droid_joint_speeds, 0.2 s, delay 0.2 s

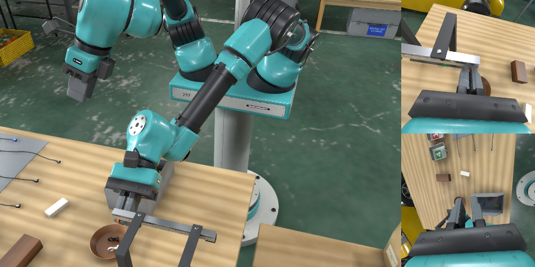R joints -21 42 72 -45 74 120, 749 -167 303, 22 -35 -91, -98 -10 -20, 16. L joints -15 62 77 -126 32 -59, 896 -17 125, 88 4 -47, 5 -100 0, 3. Camera 1268 272 693, -74 -25 -62, -32 95 -1

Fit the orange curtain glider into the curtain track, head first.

[0.00, 0.00, 0.00, 0.00, 0.00, 0.00, 0.83, 0.02, 0.00, 0.01, -0.03, -0.01, 0.02, 1.00]
